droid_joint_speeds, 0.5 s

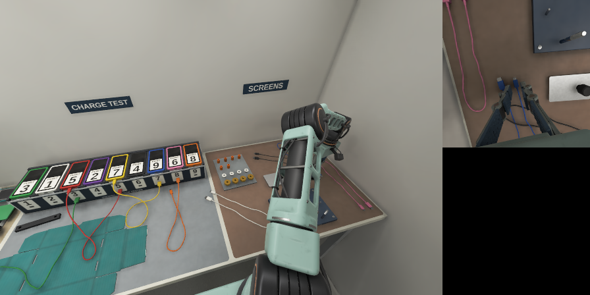R joints 29 66 -39 62 40 64 102, 462 -478 39, 0 0 -100, -19 98 0, 24. Torso joints 373. Base. Camera 2 114 698, 73 -19 -65, -25 -97 0

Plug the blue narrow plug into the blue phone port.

[0.00, 0.02, 0.01, 0.01, 0.01, -0.02, 0.00, 0.82, 0.000, 0.000, 0.000, 0.000]
